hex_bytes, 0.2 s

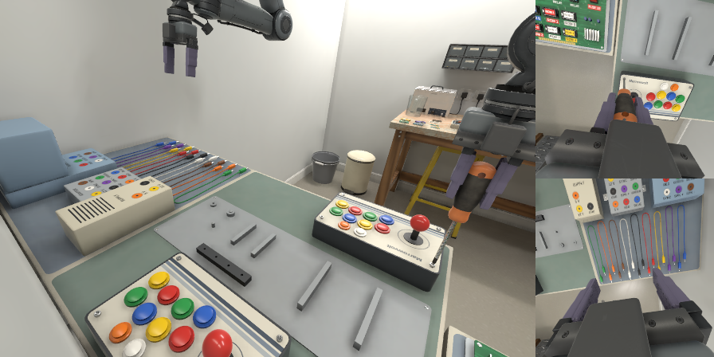R -262 75 798, -10 99 -13, -80 0 60, 94. L 321 189 321, -3 100 -3, -77 -1 63, 32. Base. Camera 400, 2 48 88, 100 -4 0

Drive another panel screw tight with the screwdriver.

8008008008008008000007FE7FC7FF83F811282C05800800800
